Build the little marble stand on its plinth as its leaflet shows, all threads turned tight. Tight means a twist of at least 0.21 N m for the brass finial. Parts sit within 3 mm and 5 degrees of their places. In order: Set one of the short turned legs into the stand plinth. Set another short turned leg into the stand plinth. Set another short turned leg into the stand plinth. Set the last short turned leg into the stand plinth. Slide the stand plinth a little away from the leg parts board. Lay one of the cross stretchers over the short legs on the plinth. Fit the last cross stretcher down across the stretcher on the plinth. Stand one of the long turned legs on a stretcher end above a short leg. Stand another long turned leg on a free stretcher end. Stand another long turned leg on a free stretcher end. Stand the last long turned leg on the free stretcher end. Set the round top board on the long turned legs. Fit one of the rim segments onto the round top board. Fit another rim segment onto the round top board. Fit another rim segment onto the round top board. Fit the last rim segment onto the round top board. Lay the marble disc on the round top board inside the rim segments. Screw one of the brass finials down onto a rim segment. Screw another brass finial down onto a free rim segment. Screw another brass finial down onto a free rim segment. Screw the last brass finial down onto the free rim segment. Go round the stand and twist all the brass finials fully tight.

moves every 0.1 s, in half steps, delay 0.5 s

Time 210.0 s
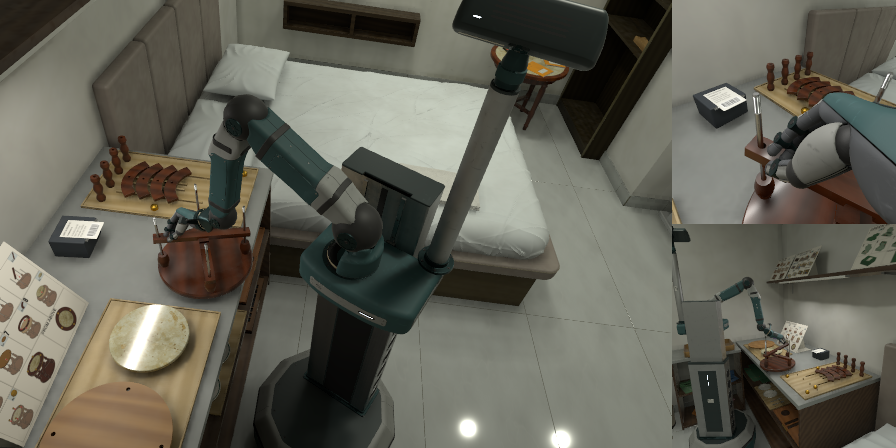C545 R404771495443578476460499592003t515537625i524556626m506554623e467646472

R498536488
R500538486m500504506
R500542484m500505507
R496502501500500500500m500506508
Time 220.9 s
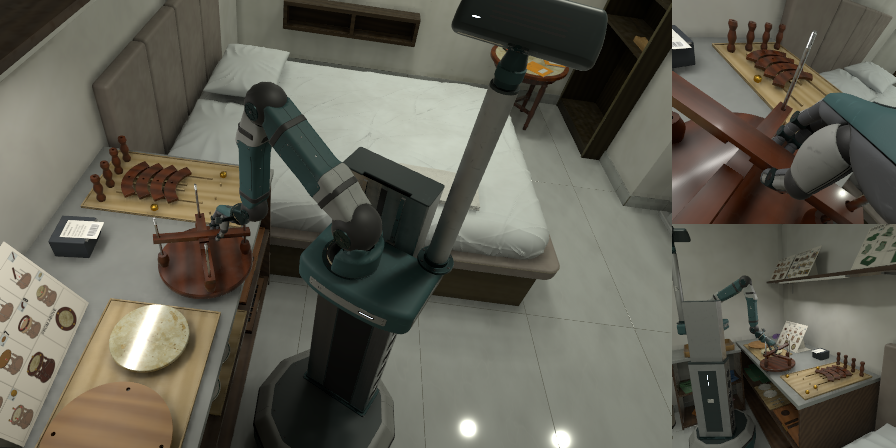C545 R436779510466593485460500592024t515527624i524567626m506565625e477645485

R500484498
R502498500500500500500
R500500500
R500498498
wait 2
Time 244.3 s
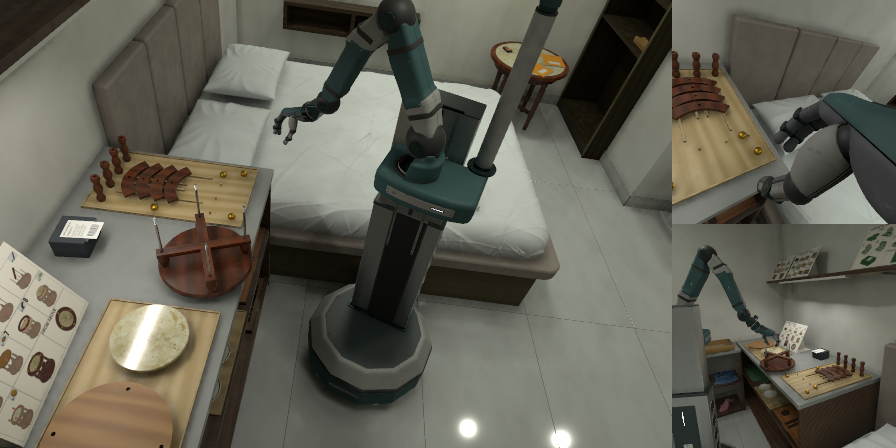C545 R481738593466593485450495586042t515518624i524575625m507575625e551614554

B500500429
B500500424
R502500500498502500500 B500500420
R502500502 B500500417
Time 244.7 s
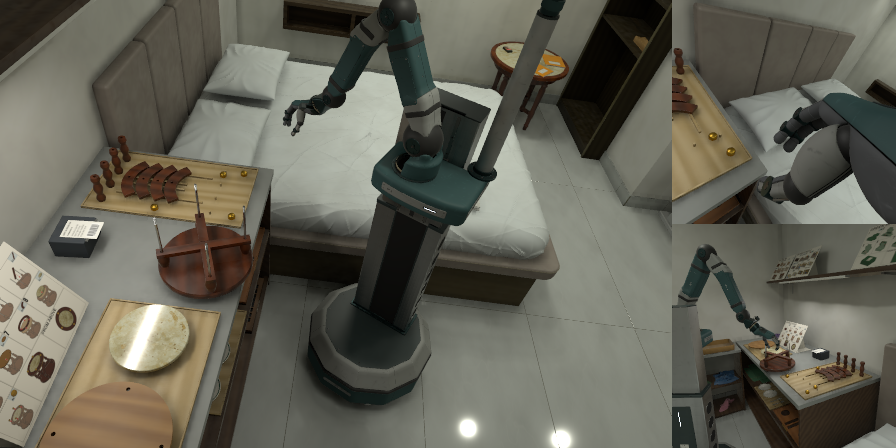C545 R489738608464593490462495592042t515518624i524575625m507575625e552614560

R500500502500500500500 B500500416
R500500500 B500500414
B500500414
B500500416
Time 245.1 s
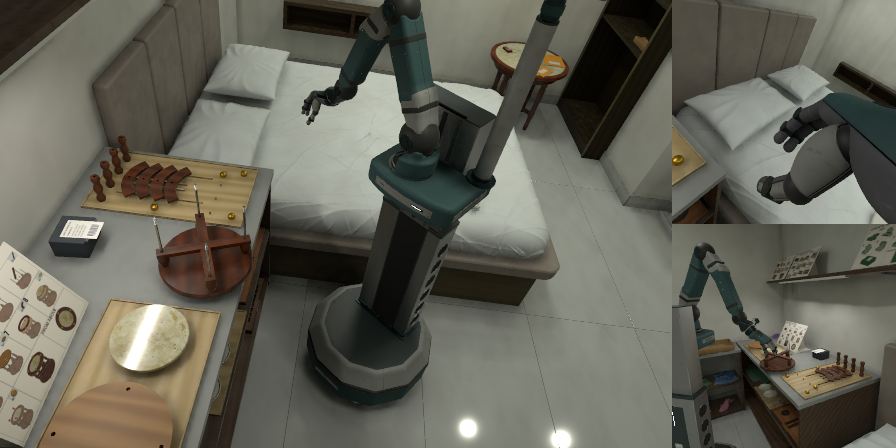C545 R505738628463593498483496598042t515518624i524575625m507575625e557614568

B500500418
B500500422
B500500426
B500500432
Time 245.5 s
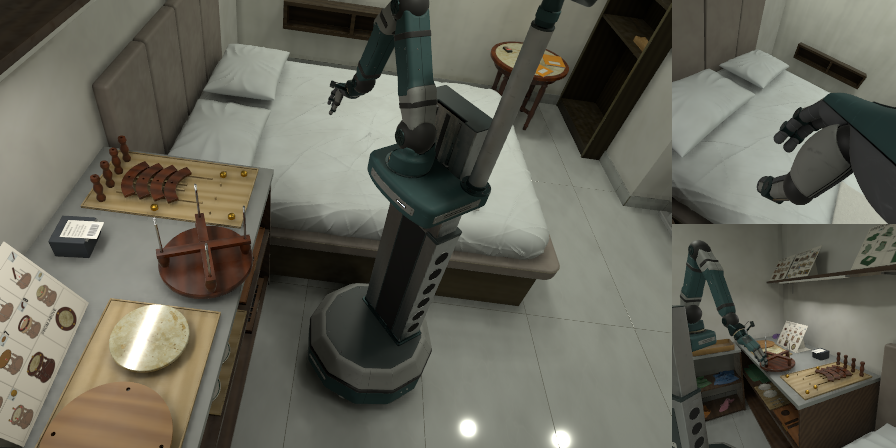C545 R528738647463593507508496600042t515518624i524575625m507575625e564614575

B500500438
B500500445
B500500453
B500500461
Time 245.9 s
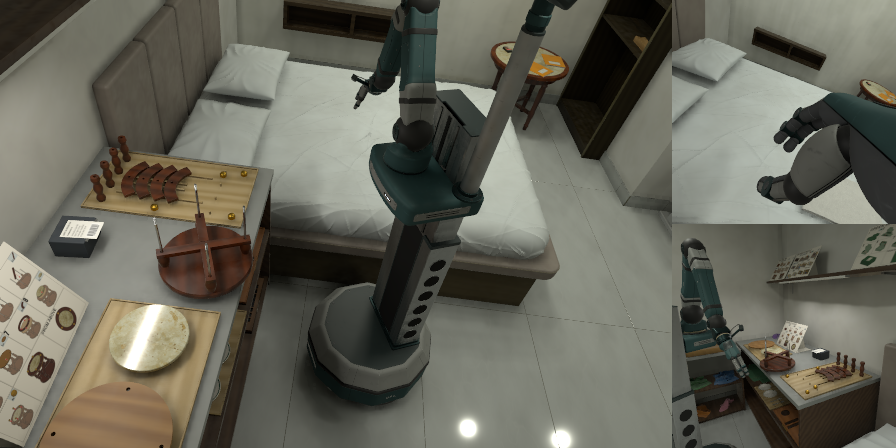C545 R553738658466593515530496595042t515518624i524575625m507575625e571614581

R500500500 B500500469
B500500478
R498500500 B500500488
R498500498 B503500495
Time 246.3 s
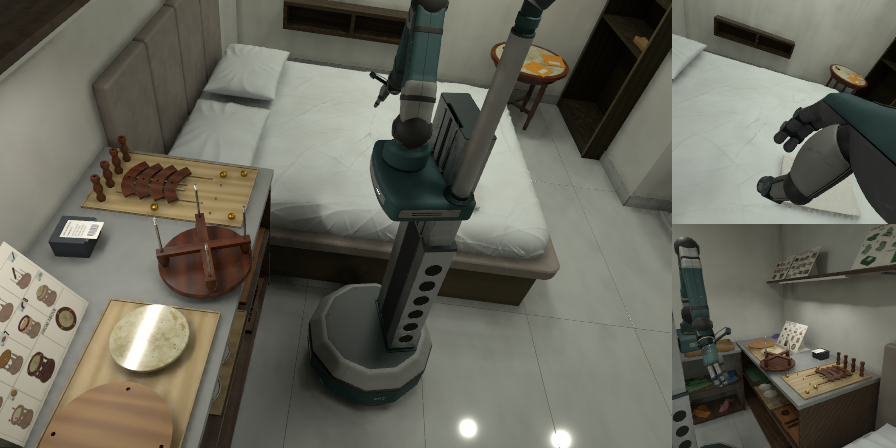C545 R572738663469593520545496589042t515518624i524575625m507575625e578614583

B512500494
B526500488
B540499480
R494500501 B551499474
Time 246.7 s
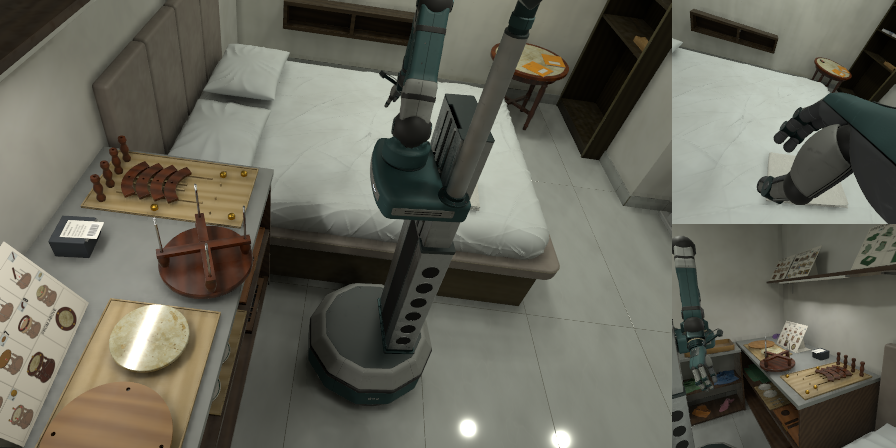C545 R581738664470593523551496586042t515518624i524575625m507575625e580614584

B559498470
B563498468
B563498468
B559498471
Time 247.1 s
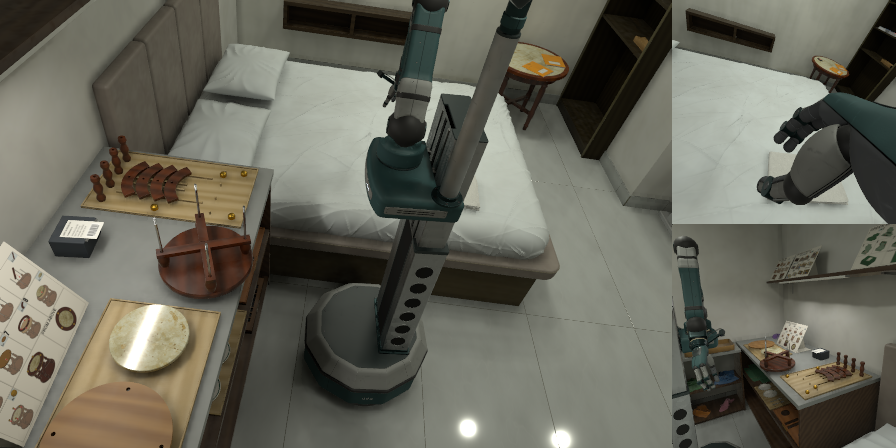C545 R574738664471593524555496583042t515518624i524575625m507575625e572614584

B552499474
B541499480
B527500487
B512500494
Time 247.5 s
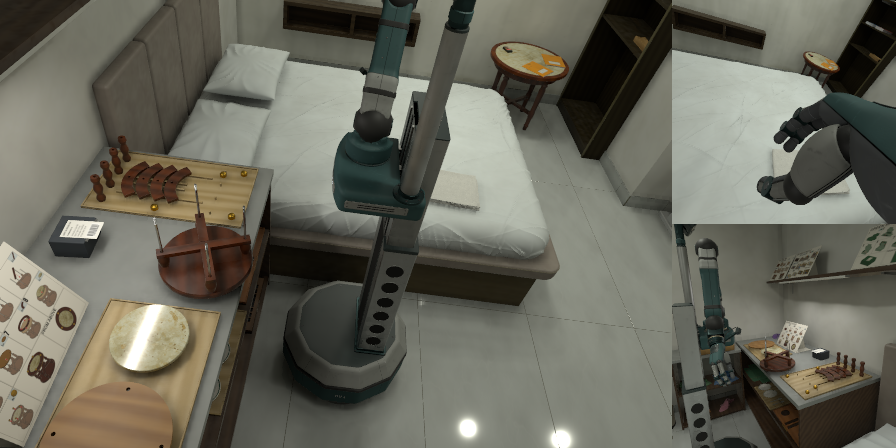C545 R561738665473593526562496579042t515518624i524575625m507575625e550614586

hold
hold
hold
hold
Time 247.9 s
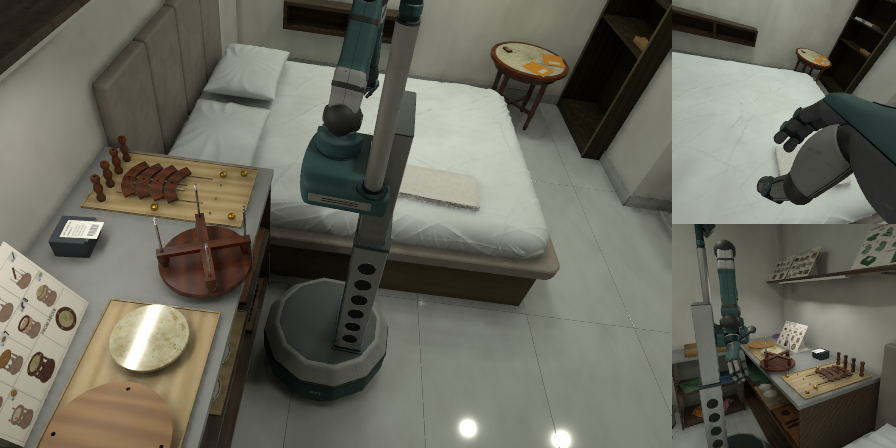C545 R549738667475593528566495575042t515518624i524575625m507575625e536614589

hold
hold
hold
R498500500
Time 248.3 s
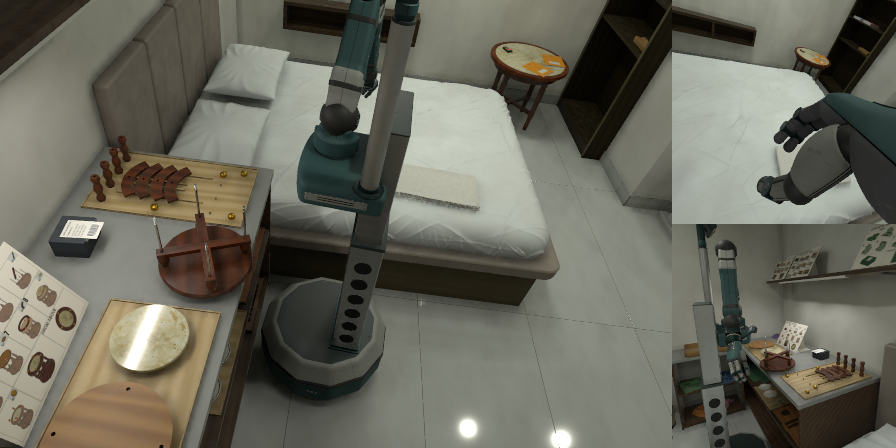C545 R550738667475593528566496575042t515518624i524575625m507575625e535614589

hold
hold
R500502500
R500508500e500508500
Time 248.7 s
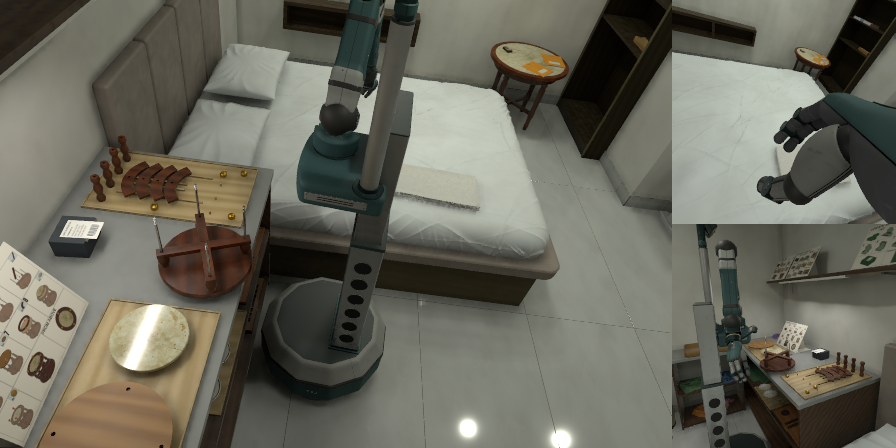C545 R550738667475593528566496575042t515518624i524575625m507575625e535614589

R500518500e500520498
R500530500e500530498
R500538500e500538500
R500548500e501544506
R500554500e503548510
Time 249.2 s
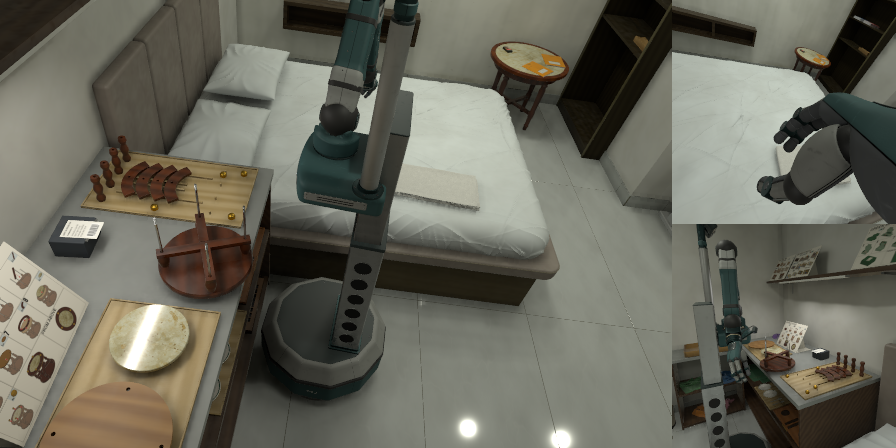C545 R550739667475593528566496575042t515518624i524575625m507575625e535615589

R500548500e501546506
R500542500e500542500
R500540500e500542498
R500542500e500544500
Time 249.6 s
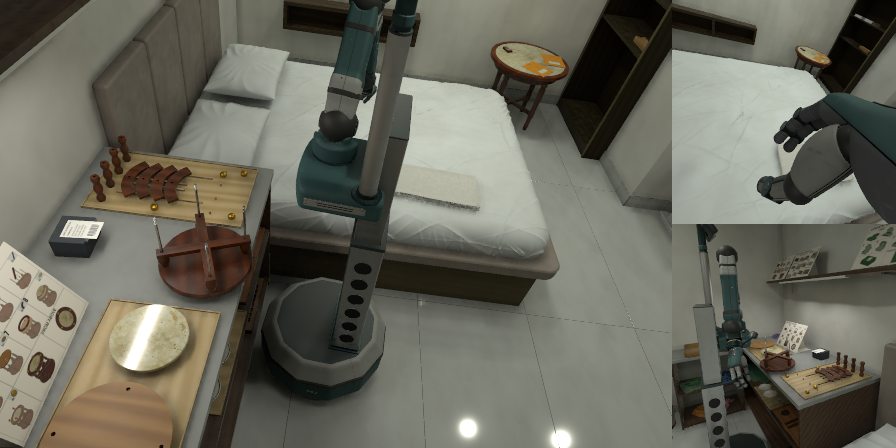C545 R550747667475593528566496575042t515518624i524575625m507575625e535622590

R500544500e500544500
R500542500e500542498
R500542500e500544500
R500540500e500542498
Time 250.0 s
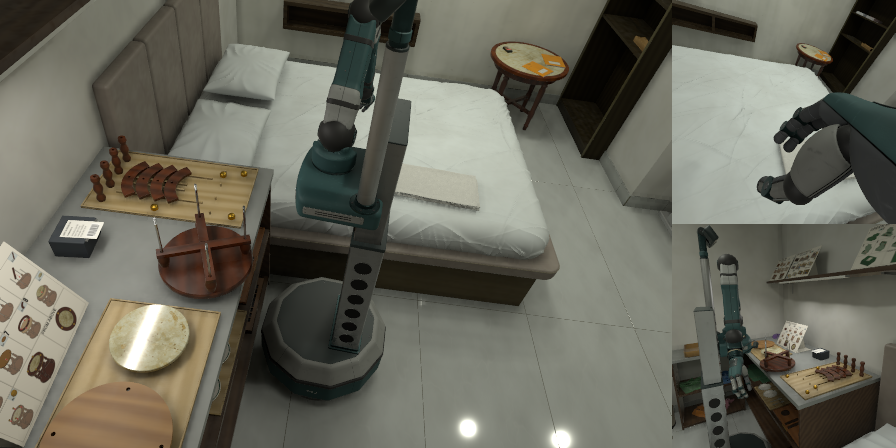C545 R550756667475593528566496575042t515518624i524575625m507575625e535632591

R500544500e500544500
R500544500e500544500
R500544500e500544500
R500542500e500542498
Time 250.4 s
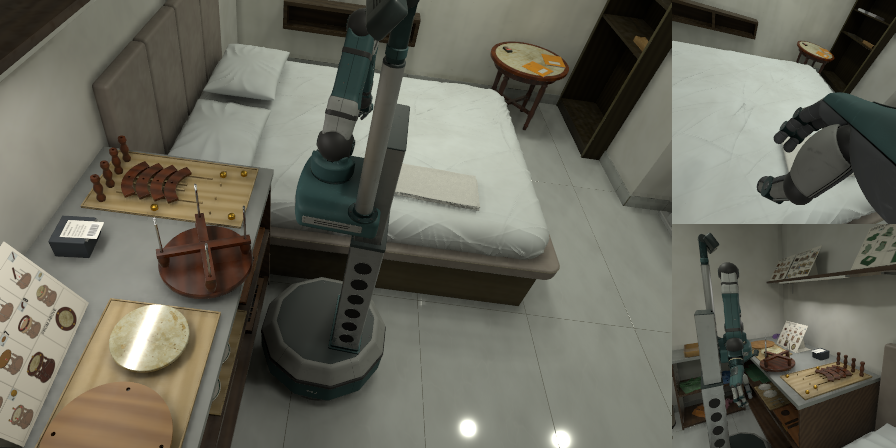C545 R550767667475593528566496575042t515518624i524575625m507575625e535641591

R500544500e500544500
R500544500e500544500
R500544500e500544500
R500542500e500542498
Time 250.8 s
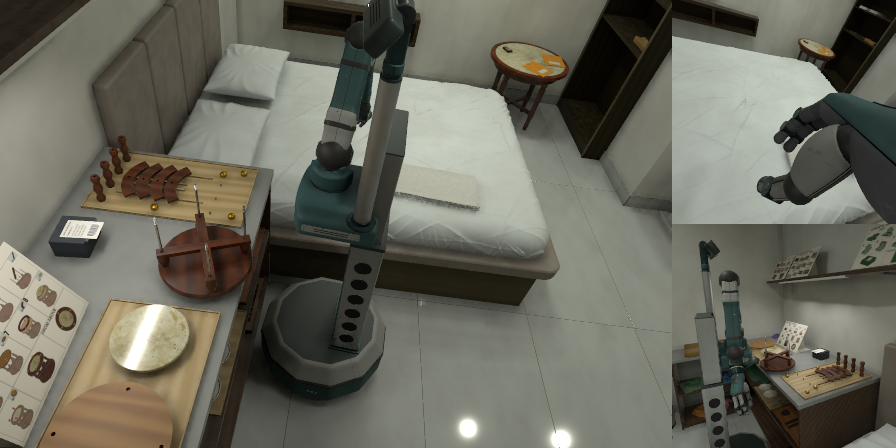C545 R550776667475593528566496575042t515518624i524575625m507575625e535650591

R500542498e500542498
R500538498e499540496
R500530500e497536490
R500520500e497526490
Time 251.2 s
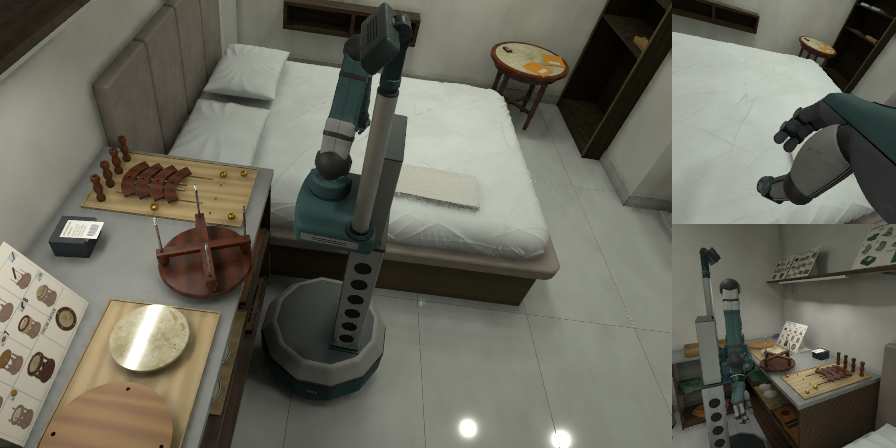C545 R550784667475593528566496575042t515518624i524575625m507575625e535659591

hold
hold
hold
hold
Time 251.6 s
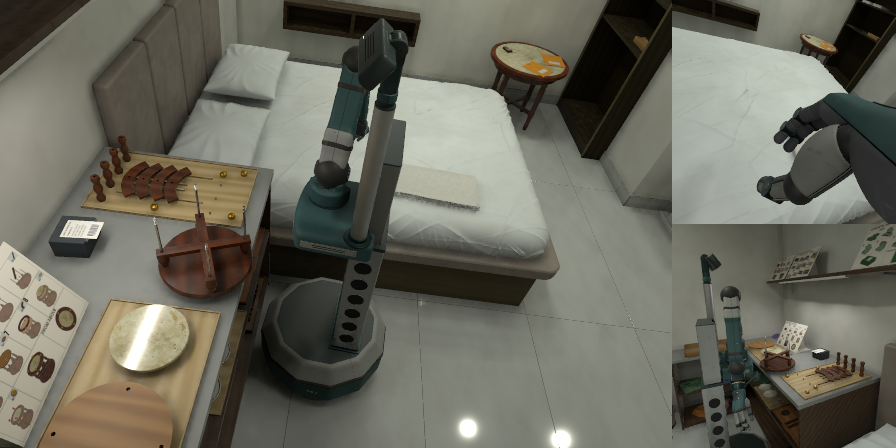C545 R550792667475593528566496575042t515518624i524575625m507575625e535667590

hold
R490500499500498500500t500496500i500504500m500504500
R475500497500496500500
R455496492502492502500
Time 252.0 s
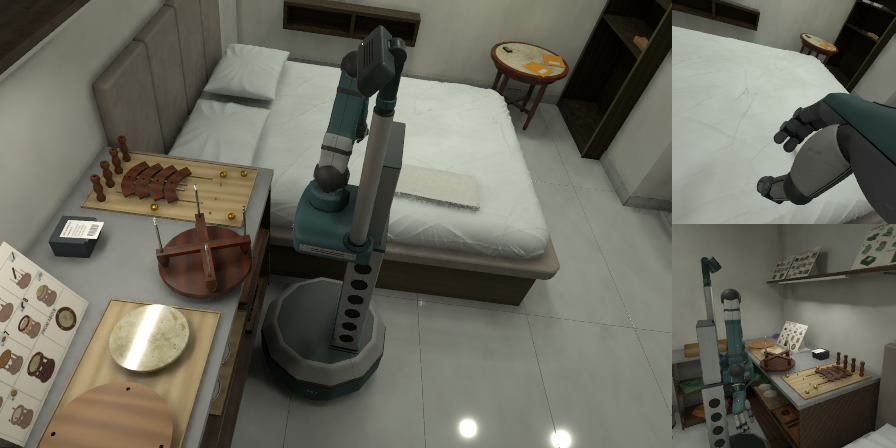C545 R550793667475593528566496575042t515518624i524575625m507575625e535669589

R434492489502488502500
R411490486503484504500
R395490484503480504500
R387490483503478504500
R383490484503476506500
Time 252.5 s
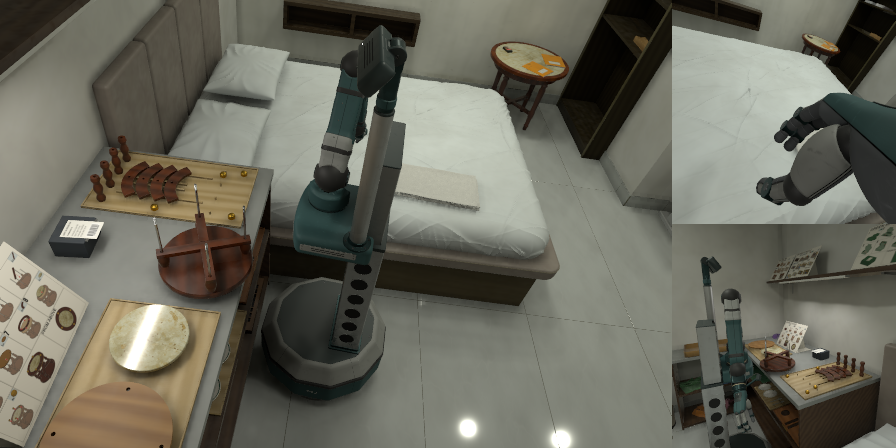C545 R545792666474592528564496577048t515515624i524578625m507579625e533668588

R381488484503476506500
R380488482503474506500
R380488482503474506500
R380488482501474506500
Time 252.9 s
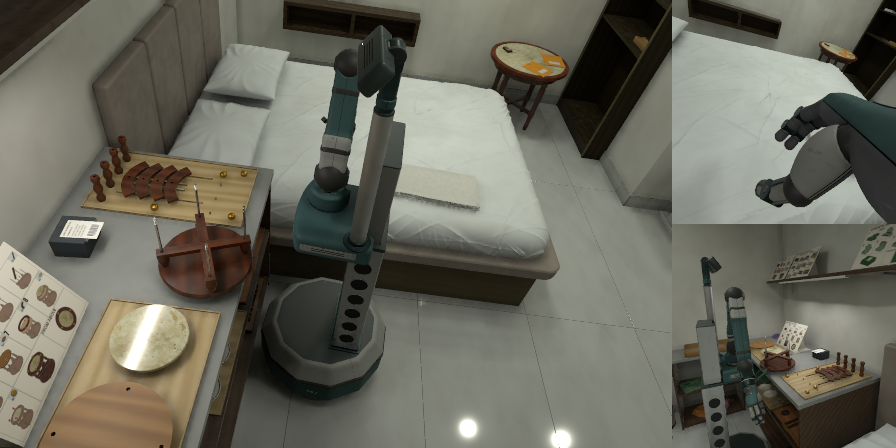C545 R529790663469592526555495583049t515515624i524579625m507579625e527666585

R378488482501474508500
R378488482501474508500
R378488482501476506500
R380488480501476506500
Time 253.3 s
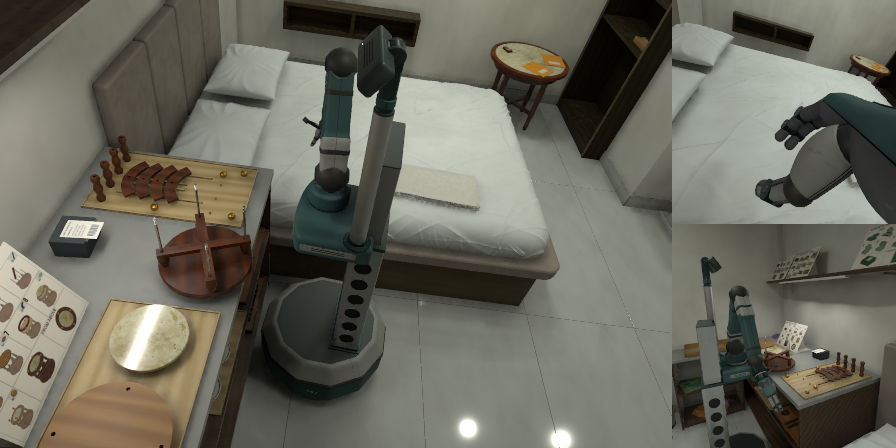C545 R506788659462590522540495592049t515515624i524579625m507579625e520665581

R378488480501476506500
R378488480499478508500
R378488480499478508500
R380488480499478506500
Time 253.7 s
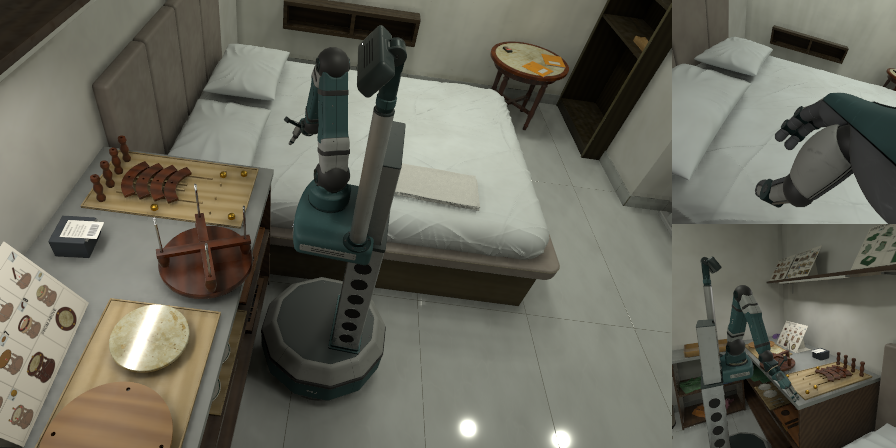C545 R479785655455588514521495598049t515515624i524579625m507579625e513664579

R380488480499480506500
R380488480499480506500
R380488480499482508500
R382488480499484508500
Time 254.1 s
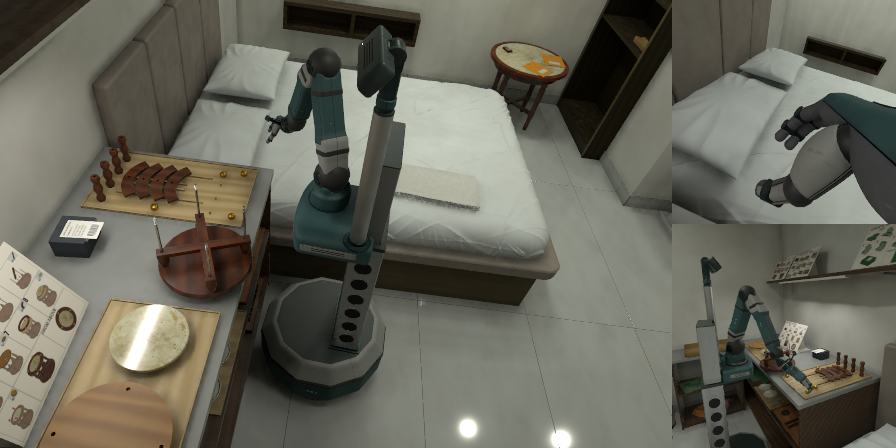C545 R458783652450586507507496600049t515515624i524579625m507579625e507665579

R382488480499484506500
R382488480499484506500
R382488480499486506500
R382488480499486506500
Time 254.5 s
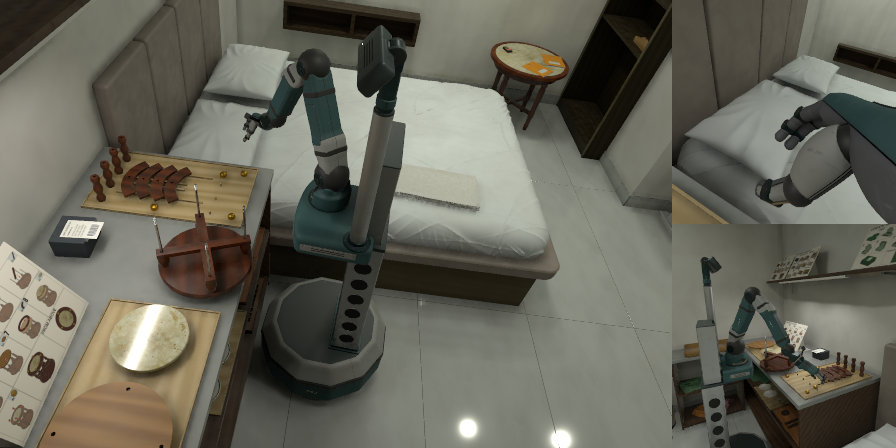C545 R431780647446584498491497600049t515515624i524579625m507579625e499668580

R382488482497488506500
R384488481497490506500
R384486481499490506500
R384486481499490506500
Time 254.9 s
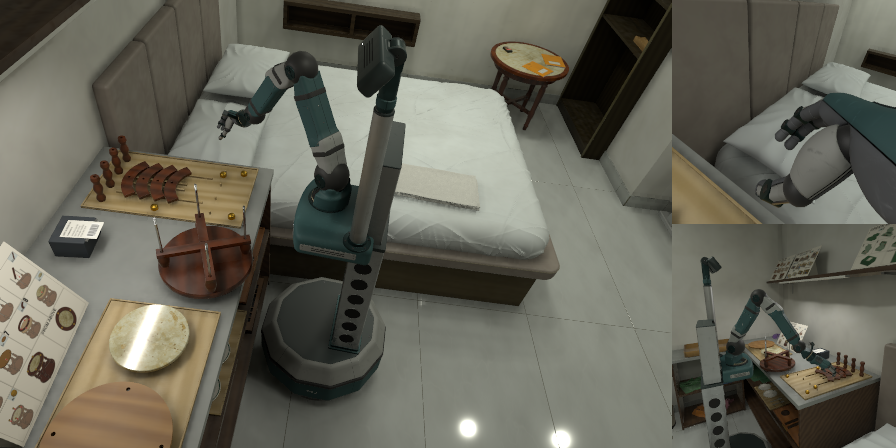C545 R411778644444582492482497598049t515515624i524579625m507579625e489672581

R384488481497490506500
R384490481497492506500
R386488481497492506500
R387488483497492506500
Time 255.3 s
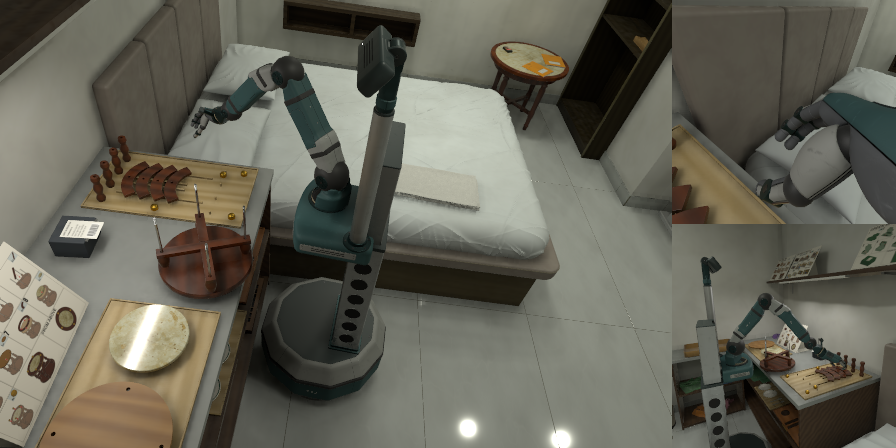C545 R387776640441580485473498596049t515515624i524579625m507579625e479678582

R387488483497494506500
R389490483497494506500
R401490485499496506500
R420490489499496506500
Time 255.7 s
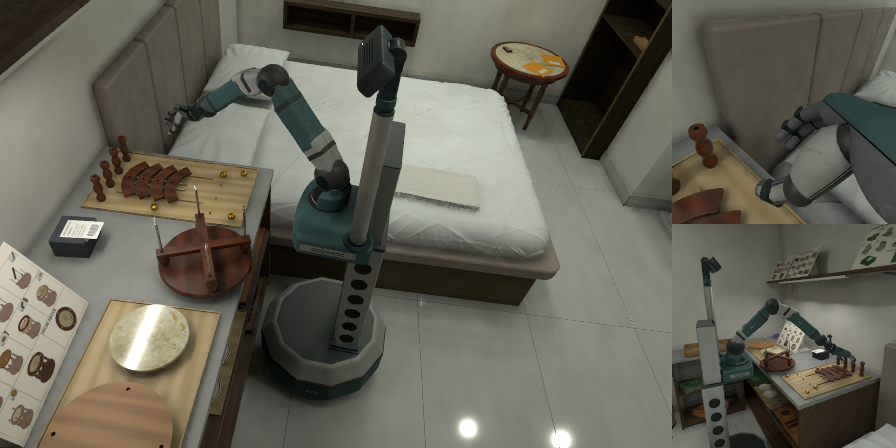C545 R363773635440577480467499594049t515515624i524579625m507579625e468687582

R445492493499498504500
R467496496
R484498498
hold
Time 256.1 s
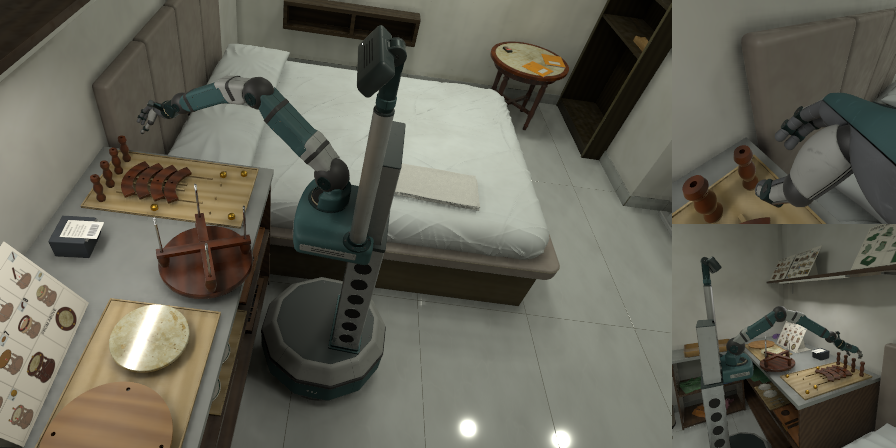C545 R340771631439575475462500593049t515515624i524579625m507579625e457701582

hold
hold
R502506498
R501516494500500500500
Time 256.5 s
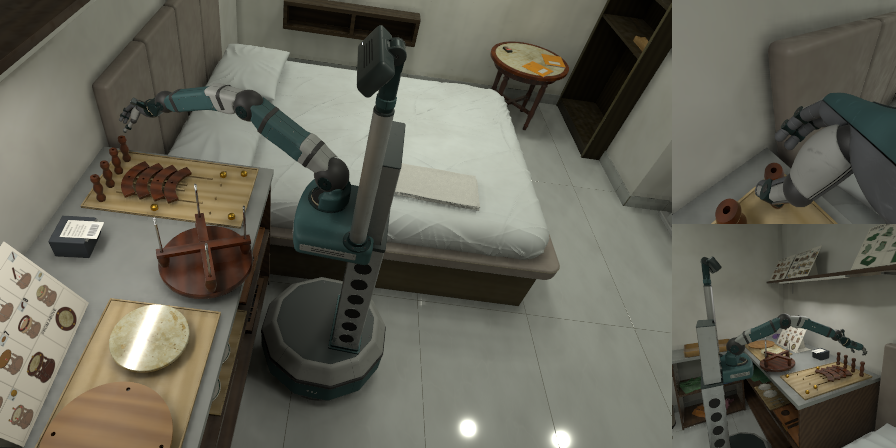C545 R330769630438573473461500592049t515515624i524579625m507579625e453708583

R498532484500498500500
R499546476500496500500
R500562468500496500500
R499570464500496500500
R499568466500496500500
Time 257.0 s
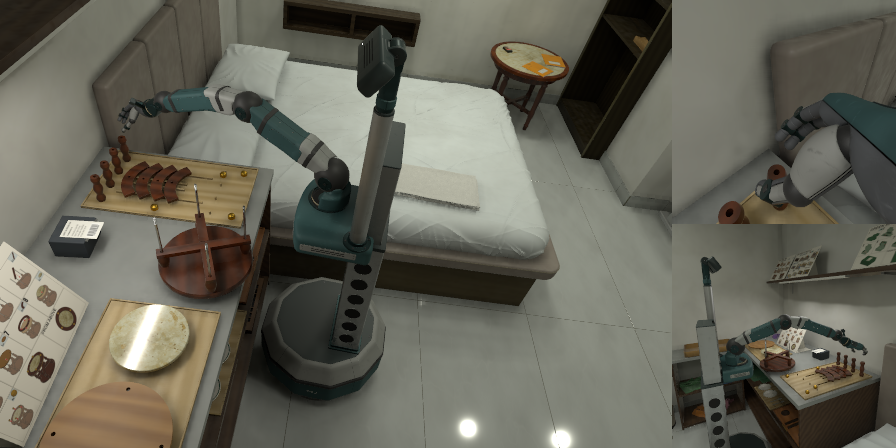C545 R329770629437573473461500592049t515515624i524579625m507579625e453709582

R498556472500496500500
R499538480
R500522488500498500500
R501510494
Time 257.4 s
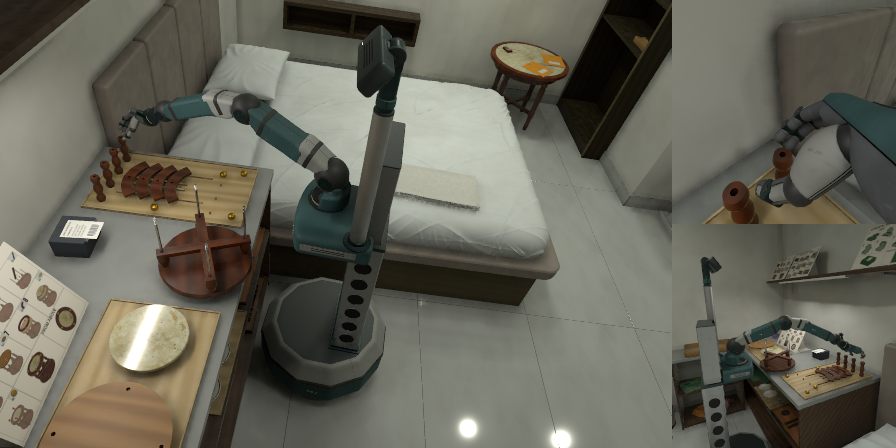C545 R329782623438573471458500591049t515515624i524579625m507579625e451712581

R500504498
hold
hold
R497504496
